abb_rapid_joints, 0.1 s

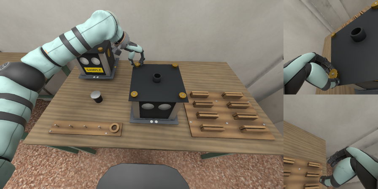R joints 74 110 -35 118 121 -111 103, 443 -418 1122, 0 0 -100, 82 -57 0, 36, tips 12 15 104, 17 64 105, 4 64 105. L joints 88 45 -53 85 111 -81 18, 588 39 996, 0 -1 -100, -48 88 -1, 17, tips 12 -24 104, 18 -56 105, 3 -52 105. Torso joints 190. Base. Head 2 42. Camera 177 1 1300, 60 3 -80, 3 -100 -1
T_ROB_R: MoveAbsJ [73.6,109.8,-34.8,118.0,120.9,-110.9,103.4], vmax, fine, tool0;
T_ROB_R: g_MoveTo 35.8;
T_ROB_R: Set_thumb [12.5,15.3,104.3];
T_ROB_R: Set_index [17.4,63.7,105.4];
T_ROB_R: Set_middle [3.8,63.8,105.3];
T_ROB_L: MoveAbsJ [87.7,44.8,-52.8,84.6,110.9,-80.6,17.6], vmax, fine, tool0;
T_ROB_L: g_MoveTo 17.4;
T_ROB_L: Set_thumb [12.2,-23.9,104.0];
T_ROB_L: Set_index [18.2,-55.5,104.9];
T_ROB_L: Set_middle [3.4,-52.3,105.4];
Set_torso [190.0];
Set_base [0.0,0.0,0.0];
Set_head [1.9,41.8];

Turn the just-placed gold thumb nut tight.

T_ROB_R: g_MoveTo 35.7;
T_ROB_R: Set_thumb [12.0,14.6,104.4];
T_ROB_R: Set_index [17.4,63.9,105.4];
T_ROB_L: MoveAbsJ [87.6,43.1,-51.3,80.6,116.6,-84.0,7.8], vmax, fine, tool0;
T_ROB_L: g_MoveTo 2.4;
T_ROB_L: Set_thumb [11.3,-26.9,103.2];
T_ROB_L: Set_index [18.0,-52.0,104.0];
T_ROB_L: Set_middle [3.2,-50.3,104.3];
Set_head [2.0,41.8];
